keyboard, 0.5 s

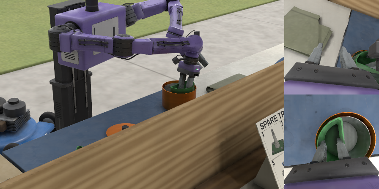R 199 806 1851, -18 97 -17, -69 0 73, 32. L 295 743 1992, 63 64 -44, -58 0 -82, 52. Base. Camera 902, 0 41 91, 100 0 0

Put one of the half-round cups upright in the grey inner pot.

R> a1 f26 s1 z6
